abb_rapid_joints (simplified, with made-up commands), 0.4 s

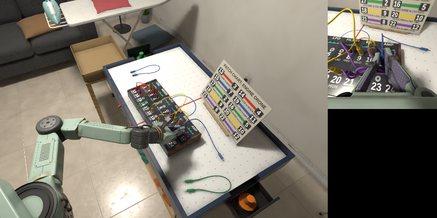R joints -68 79 92 130 147 63 -62, 790 -23 853, 82 -14 -56, -17 -99 1, 11. Torso joints 614. Base. Camera 348 -314 1660, 47 41 -78, 66 -75 0
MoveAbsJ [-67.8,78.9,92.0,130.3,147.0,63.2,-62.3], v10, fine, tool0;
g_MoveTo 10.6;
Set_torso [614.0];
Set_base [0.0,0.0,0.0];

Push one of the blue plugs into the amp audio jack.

MoveAbsJ [-63.4,79.8,90.5,124.0,144.2,61.8,-60.4], v80, fine, tool0;
g_MoveTo 7.6;
Set_base [-0.3,0.1,0.0];
